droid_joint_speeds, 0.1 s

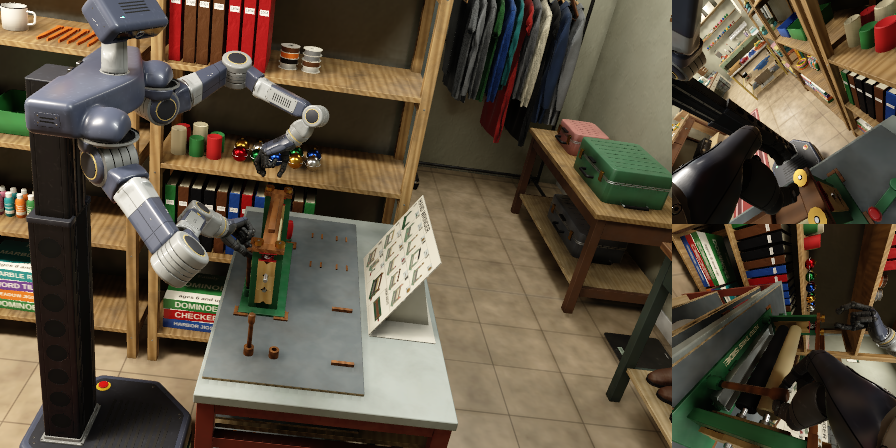R joints 40 65 -123 119 -6 -44 17, 398 14 163, 71 3 -70, 0 100 4, 3, tips 15 34 124, 16 59 125, 6 45 62, -10 42 56, -22 42 51. L joints 46 101 -106 73 121 -112 -155, 420 316 278, 0 0 -100, 100 0 0, 34, tips 15 -23 124, 24 -71 126, 6 -71 125, -10 -40 66, -21 -39 60. Torso joints 668. Base. Camera 512 -1580 1114, 6 89 -46, 99 0 14

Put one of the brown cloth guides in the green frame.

[0.12, -0.10, -0.06, -0.05, -0.19, 0.13, 0.04, 1.00, 0.000, 0.000, 0.000, 0.000, 0.000, 0.000, 0.000, 0.000, 0.000, 0.000, 0.000, 0.000, 0.000, 0.000, 0.000, 0.00, 0.00, 0.00, 0.00, 0.00, 0.00, 0.00, 0.65, 0.000, 0.000, 0.000, 0.000, 0.000, 0.000, 0.000, 0.000, 0.000, 0.000, 0.000, 0.000, 0.000, 0.000, 0.000, 0.000, 0.000, 0.000, 0.00]
